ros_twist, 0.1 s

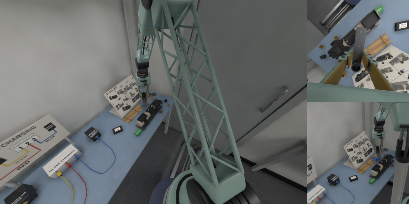R 802 87 207, 0 1 -100, 8 100 1, 39. Base. Head -14 44. Camera 60 189 857, 70 -18 -69, -25 -97 0

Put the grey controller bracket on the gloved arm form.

twist: {linear: {x: -0.001, y: -0.183, z: 0.006}, angular: {x: -0.05, y: 0.02, z: -1.56}}
gripper: {position: 0.030}
cmd_vel: {linear: {x: 0.000, y: 0.000}, angular: {z: 0.00}}
head: {pan: 0.00, tilt: 0.00}
